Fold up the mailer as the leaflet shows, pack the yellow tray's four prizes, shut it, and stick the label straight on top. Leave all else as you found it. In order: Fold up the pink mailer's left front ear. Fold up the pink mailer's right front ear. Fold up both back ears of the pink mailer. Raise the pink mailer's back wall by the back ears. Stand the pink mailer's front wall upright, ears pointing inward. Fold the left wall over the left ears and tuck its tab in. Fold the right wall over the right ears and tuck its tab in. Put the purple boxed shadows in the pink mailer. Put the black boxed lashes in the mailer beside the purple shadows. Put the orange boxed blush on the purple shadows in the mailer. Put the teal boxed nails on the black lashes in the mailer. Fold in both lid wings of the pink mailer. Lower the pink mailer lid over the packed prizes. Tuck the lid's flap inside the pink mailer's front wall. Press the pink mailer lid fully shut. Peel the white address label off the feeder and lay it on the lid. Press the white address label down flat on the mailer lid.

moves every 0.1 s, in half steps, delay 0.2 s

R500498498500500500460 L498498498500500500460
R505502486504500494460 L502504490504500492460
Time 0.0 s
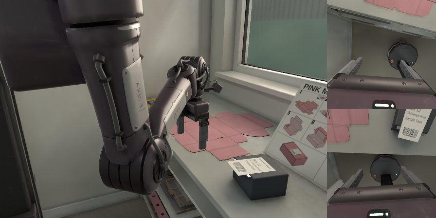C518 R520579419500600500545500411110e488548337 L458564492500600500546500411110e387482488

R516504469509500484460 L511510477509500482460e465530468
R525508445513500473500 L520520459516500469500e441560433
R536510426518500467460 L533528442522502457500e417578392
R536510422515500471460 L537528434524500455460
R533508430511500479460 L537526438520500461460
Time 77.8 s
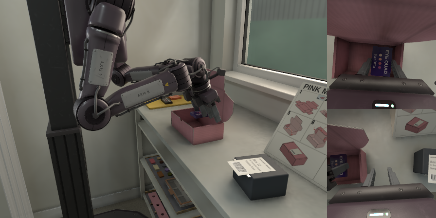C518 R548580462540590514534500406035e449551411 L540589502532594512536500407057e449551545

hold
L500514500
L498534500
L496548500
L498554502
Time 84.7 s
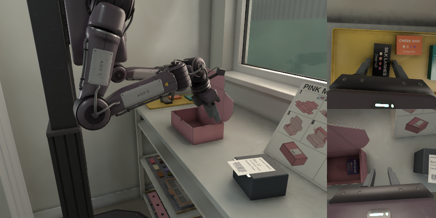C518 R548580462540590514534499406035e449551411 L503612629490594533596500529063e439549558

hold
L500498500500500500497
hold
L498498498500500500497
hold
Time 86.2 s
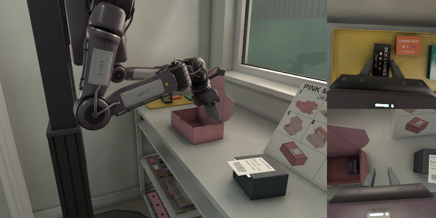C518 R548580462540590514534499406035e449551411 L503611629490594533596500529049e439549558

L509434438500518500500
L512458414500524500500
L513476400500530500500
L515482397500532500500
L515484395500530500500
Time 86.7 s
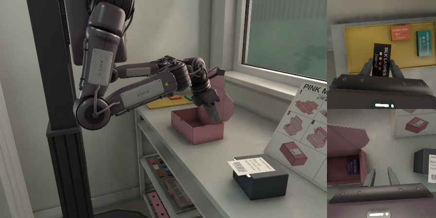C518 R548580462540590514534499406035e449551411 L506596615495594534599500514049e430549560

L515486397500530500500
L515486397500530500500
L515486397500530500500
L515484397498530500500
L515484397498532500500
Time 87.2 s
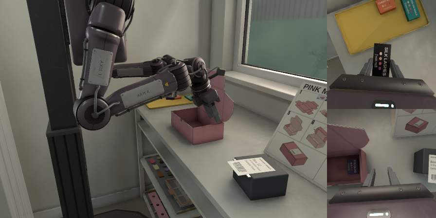C518 R548580462540590514534499406035e450551411 L510592586505594534599500485049e420549561

L517486397500534500500
L521488397500536500500
L529490399500542500500
L539494400498548500500
L545498400498554500500
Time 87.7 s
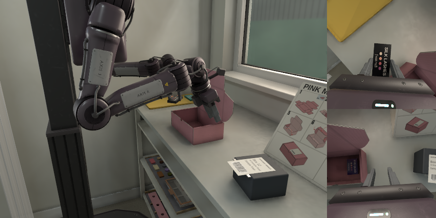C518 R548580462540590514534499406035e450551411 L515589558516594531589500454049e421547565

L547498400500558500500
L546498408500556500500
L540500420498550500500
L531500431498542498500
L523500445500532498500
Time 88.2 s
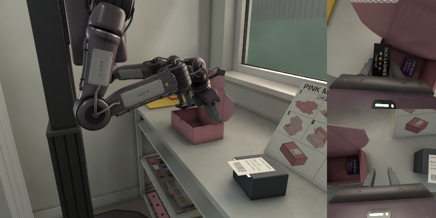C518 R548580462540590514534499406035e450551411 L528589532528594519554501416049e430550558

L516498465500522500500
L507498486
hold
hold
hold
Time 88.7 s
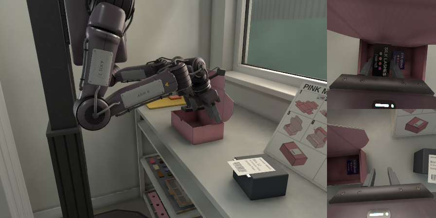C518 R548580462540590514534500406035e450551411 L533589522532594512535501406049e434552550

hold
hold
L496500502
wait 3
L500516500
L500534500
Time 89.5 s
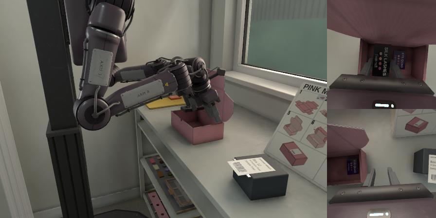C518 R548580462540590514534500406035e450551411 L533589522532594512535500406049e433552550

L498548500
L498554500
L496558500
L496556500
L498548500
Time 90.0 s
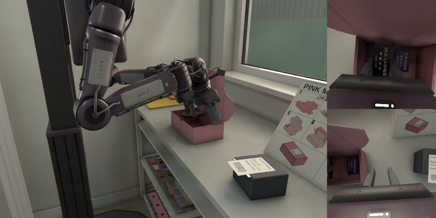C518 R548580462540590514534500406035e450551411 L533599522532594512535500406049e432553549

L498538500
L498528500
L498518500
L498508500
hold
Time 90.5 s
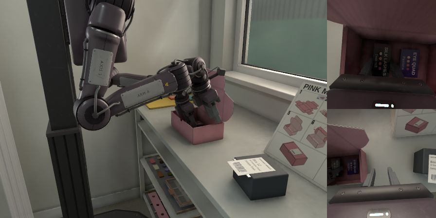C518 R548580462540590514534500406035e450551411 L533611522532594512535500406049e431553547

hold
L498500500500500500540
hold
hold
hold
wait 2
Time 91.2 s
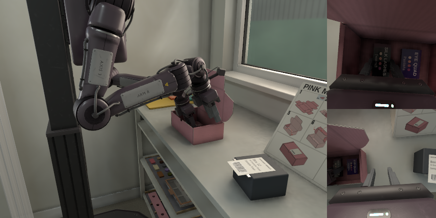C518 R548580462540590514534499406035e450551411 L533613522532594512535500406053e431553547

hold
hold
L500492500
L500470500
L498444502
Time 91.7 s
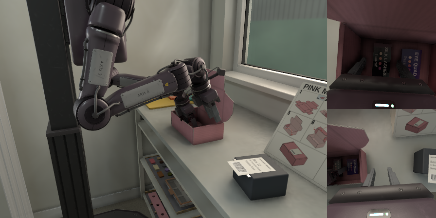C518 R548580462540590514534500406035e450551411 L533613522532594512535500406089e431553547

L496418502
L494404508500496500500
L482414533500478500500
L469438563500460500500
L456468584500448500500
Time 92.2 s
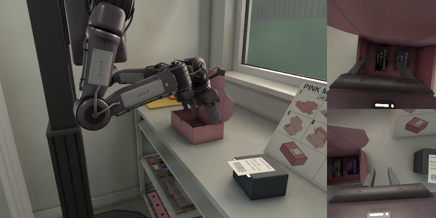C518 R548580462540590514534500406035e449551411 L532594524532594513538500408089e432552550

L449492596500440500500
L449504600500438500500
L451504600500440500500
L459506600502446500500
L471508603502452500500
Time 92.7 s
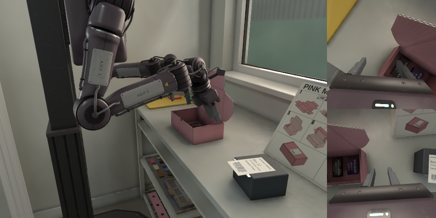C518 R548580462540590514534499406035e449551411 L520588548521594527580499439089e426548562

L487510605500462500500
L497510606500470502500
L501512604502472502500
L503512604502474500500
L503512604500476498500
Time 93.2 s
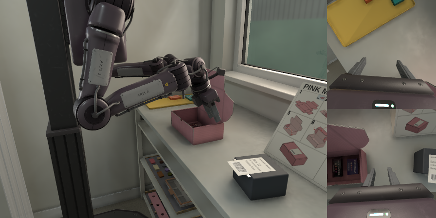C518 R548580462540590514534499406035e450551411 L515591577508594533597500474089e422548562

L503510604500474500500
L503510604502474500500
L503510604502474500500
L503510602502474500500
L503510604502474498500
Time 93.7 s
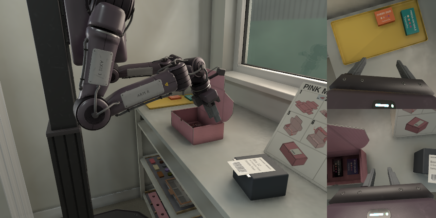C518 R548580462540590514534499406035e449551411 L516595606500594534600500499089e431550559

L503510604502474498500
L503510600500476500500
L502508590500478500500
L502506578502480498500
L501504562502484498500
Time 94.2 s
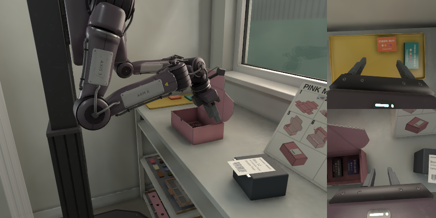C518 R548580462540590514534499406035e449551411 L517599635492594532597501523089e448545564

L500502546502488500500
L499498526
hold
hold
hold
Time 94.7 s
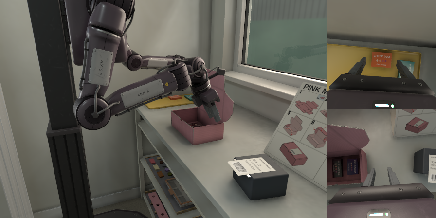C518 R548580463540590514534499406035e449551411 L518600648488594532594500534089e459537570

hold
hold
L500498496
L500496494
L500496494
hold
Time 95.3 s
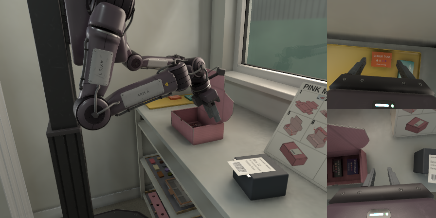C518 R548580462540590514534499406035e449551411 L518600648488594532594500534089e459537570

hold
hold
L500514500500498500500
L500532502
L500540502
L498538500
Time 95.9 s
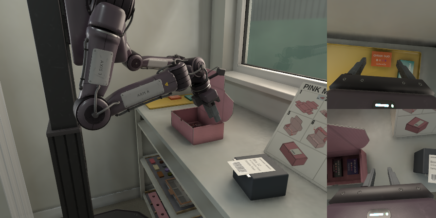C518 R548580462540590514534499406035e449551411 L518601647488594532594500535089e459537570

L498534498
L498528498
L498514498
hold
hold
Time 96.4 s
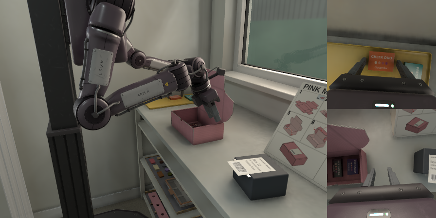C518 R548580462540590514534499406035e449551411 L518612648488594532594500535089e464534570

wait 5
L496496498500500500497
hold
hold
hold
L500496498500500500497
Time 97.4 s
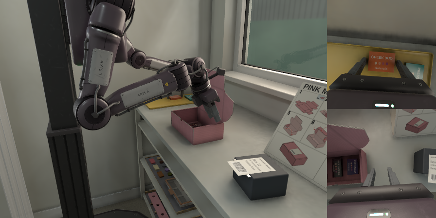C518 R548580462540590514534499406035e449551411 L518612648488594532594500535089e463534570

hold
L498498496500500498497
hold
L498498496500500500497
L498496498
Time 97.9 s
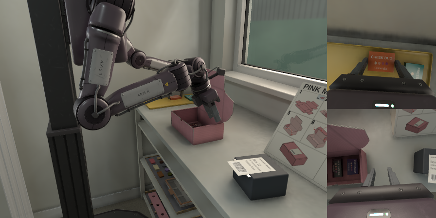C518 R548580462540590514534499406035e449551411 L518612648488594532594500535080e463534570

L498496498500500500497
hold
L498496498502500500497
hold
L498486498500500500497
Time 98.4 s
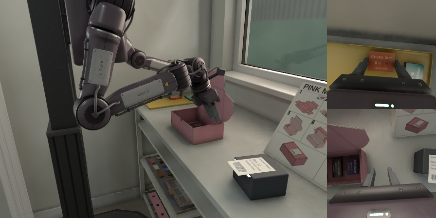C518 R548580462540590514534499406035e449551411 L518612648488594532594500535074e463534570

L498466496
L499444484500504500497e468520496
L496428460500510500500
L493434432500516500500
L494458408500522500500
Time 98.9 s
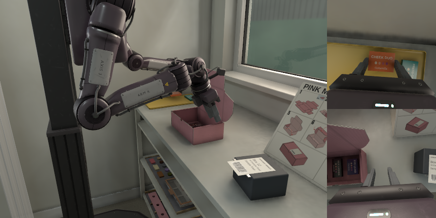C518 R548580463540590514534499406035e449551411 L518604646489594532595500533074e460537570

L495480394500526500500
L495488390500526500500
L495488390500526502500
L495488392500526502500
L495488392500526500500
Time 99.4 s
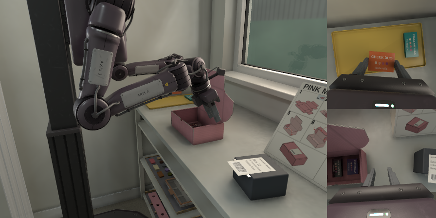C518 R548580462540590514534499406035e449551411 L517595620497594534599499511074e441547562

L493488392500528500500
L495488390500528500500
L495488392500526500500
L495488392500526500500
L495488392500526500500
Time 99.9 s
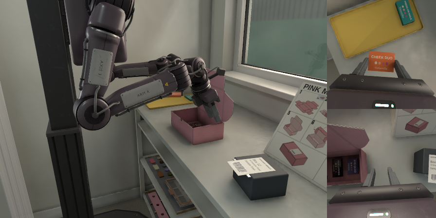C518 R548580462540590514534499406035e449551411 L516592590505594534599500485074e427549560

L497488392498528502500
L501488392498528500500
L511490392500530500500
L523494393500534500500
L535496396500538500500
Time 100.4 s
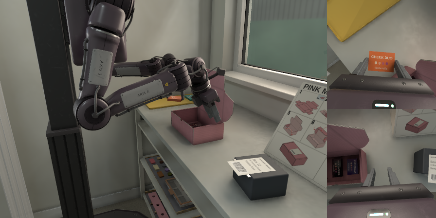C518 R548580462540590514534499406035e450551411 L515589560514594531592500460074e423547565

L543498396498540500500
L547498398498540500500
L547500398500540500500
L545500398500540498500
L545498398498540498500
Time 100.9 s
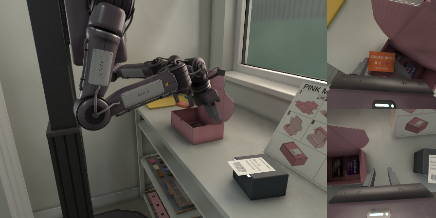C518 R548580462540590514534499406035e450551411 L526589532523594525571501430074e434549561

L541498404498538500500
L536498416500532500500
L529498431500526500500
L523500445498522500500
L514498465498516500500
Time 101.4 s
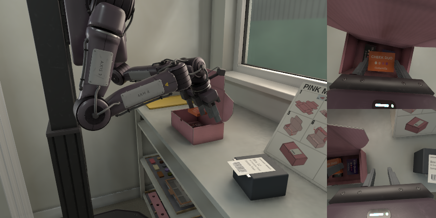C518 R548580462540590514534500406035e450551411 L538589507530594516544501410074e447550549

L503498486
L498498498
hold
L498498502500500498500
hold
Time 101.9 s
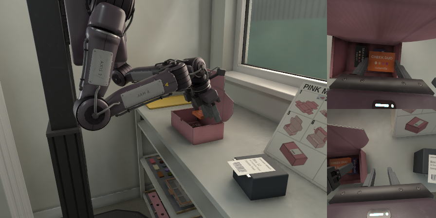C518 R548580462540590514534500406035e449551411 L541589500532594512535500406074e450551544

hold
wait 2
L498500504
L498502504
hold
hold
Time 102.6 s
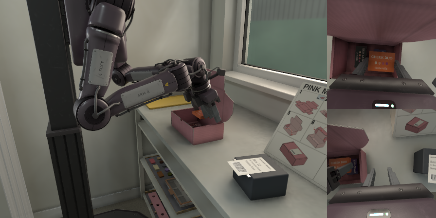C518 R548580462540590514534500406035e449551411 L541589501532594512535500406074e450551544

hold
L498518500
L498542500
L498558500
L498562500
L498558500
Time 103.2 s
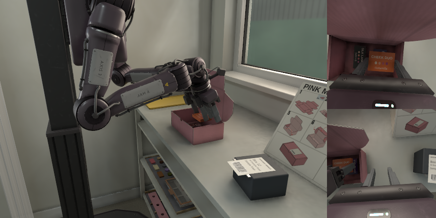C518 R548580462540590514534500406035e449551411 L541594501532594512535500406074e449551544

L498548500
L498532500
L496520502
L498510502
hold
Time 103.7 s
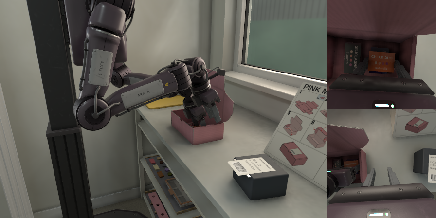C518 R548580462540590514534500406035e449551411 L541608500532594512535500406074e447552542

L498498500
hold
L498498500500500500512
hold
hold
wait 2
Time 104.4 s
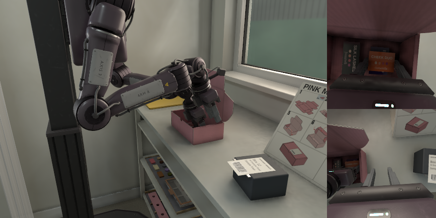C518 R548580462540590514534500406035e449551411 L541610500532594512535500406074e447552542

hold
L498494502
L498472502
L498444502
L496418506500498500500
L491408518500494500500
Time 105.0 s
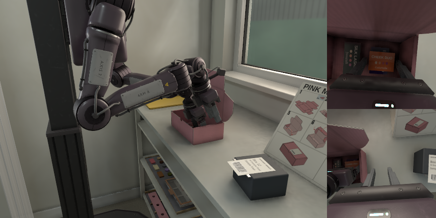C518 R548580462540590514534500406035e449551411 L541607501532594512535500406086e447552542

L476428547500484500500
L460456576502476500500
L453480594502470500500
L451494600502468500500
L451502600502468500500
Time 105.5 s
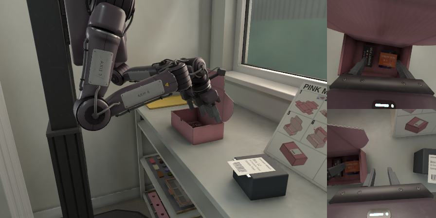C518 R548580462540590514534500406035e449551411 L536588510531594516545500411086e445551550

L451502600502468498500
L451502600504468498500
L451502600504468500500
L455502600502466500500
L461502600502464500500
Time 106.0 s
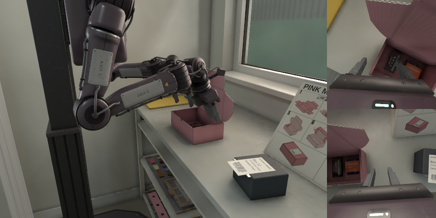C518 R548580462540590514534500406035e449551411 L524588538526593526570501428086e431548564

L465504602504464498500
L469506605504464498500
L469506605502464500500
L469504603502464500500
L469504605504462498500
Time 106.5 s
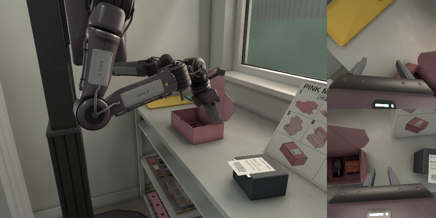C518 R548580462540590514534499406035e449551411 L513589566516592535589501455086e419545567

L471504605504462498500
L477502603502464500500
L487498602502466500500
L515488595504470498500
L542478586504476498500
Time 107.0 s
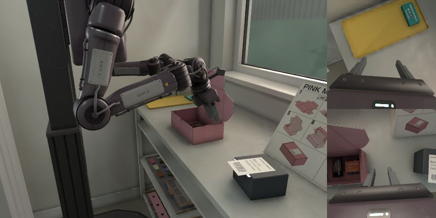C518 R548580462540590514534499406035e450551411 L506591595503592539599501489086e417547564

L562470577502480500500
L571468569502484500500
L573468568502486498500
L571468565502486498500
L571466565502486498500
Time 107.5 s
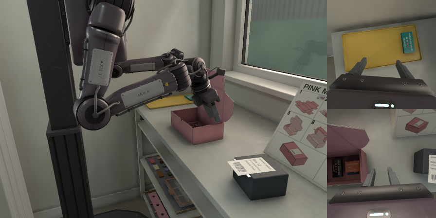C518 R548580462540590514534499406035e450551411 L518585619494591541599501512086e437544569

L571466565502486500500
L565470559500488500500
L556474551502490498500
L544480538502492498500
L533484528502494498500
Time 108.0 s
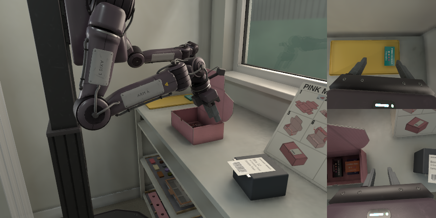C518 R548580462540590514534499406035e449551411 L537577637488591540597501525086e465531574

L517490513
L504494502
hold
hold
L496498498500498500500
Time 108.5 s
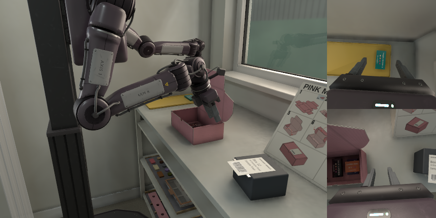C518 R548580462540590514534499406035e449551411 L545574644487591540595500530086e476520574

hold
R500502498 L498500498
R498514498e504518508 L498512498e502512500
R498530498e504536508 L498528498e502530500
R498542498e504546506 L496542498e504540498
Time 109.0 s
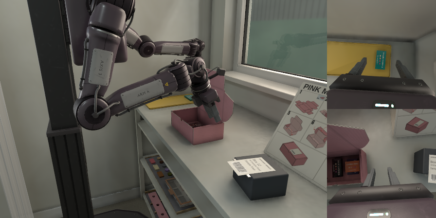C518 R548580462540590514534499406035e449551411 L545575644487591540595500531086e476520574

R500550500e504544500 L498548498e506538496
R500552498e504542496 L498550498e506538496
R498546498e504542500 L498544496e506538498
R498542498e504544502 L498538496e504538498
R498538498e504544506 L496536498e504538498
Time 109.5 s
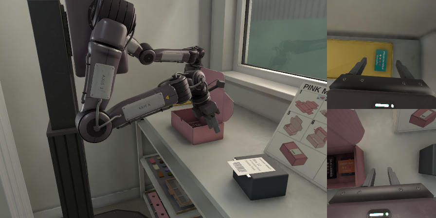C518 R548592462540590514534500406035e449561410 L545587644487591540595500531086e476531574

R498540498e504544506 L496538498e504538498
R498536498e504544506 L498536498e504536500
R498528498e501544514 L498526498e502536502
R498512500e501528512 L498510498e504520500
R498502500
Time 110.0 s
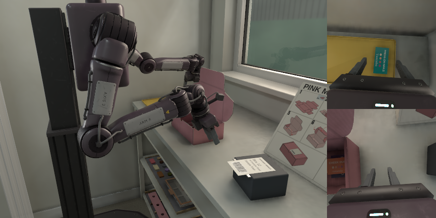C518 R548603462540590514534499406035e449573410 L545598644487591540595500531086e476542574

hold
hold
hold
L498516498500502500484
L500534498
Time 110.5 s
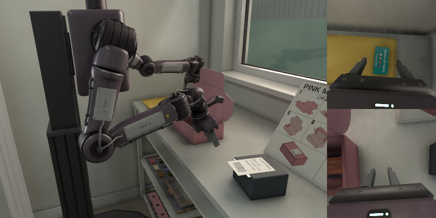C518 R548605462540590514534499406035e449576411 L545600644487591540595500531086e476546574

L498540496
L500538496
L498536498
L498528498
L498514496
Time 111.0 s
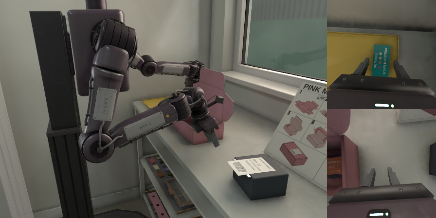C518 R548605462540590514534499406035e449576411 L545608644487591540595500530070e478544573

L496502496
hold
hold
hold
hold
